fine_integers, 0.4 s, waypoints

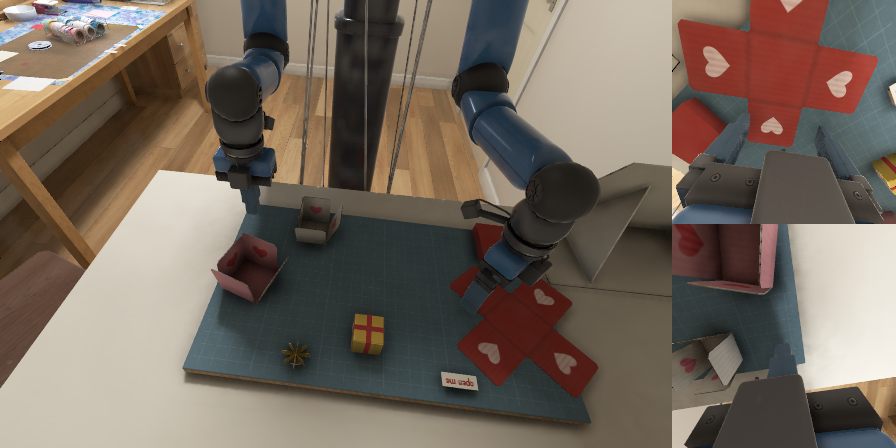R 401 -176 80, 0 0 -100, 1 -100 0, 0. L 506 267 56, 0 -1 -100, 68 -73 1, 93. Base. Camera 849 11 537, -68 -3 -73, -12 99 6
40130,-17560,7995,31415,199,45,0,50625,26733,5643,29132,11534,-42,9310,0,0,0

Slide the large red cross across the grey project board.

40108,-17550,7983,31408,200,50,14,49813,28320,4963,29121,11856,8,9310,-1,-3,-1
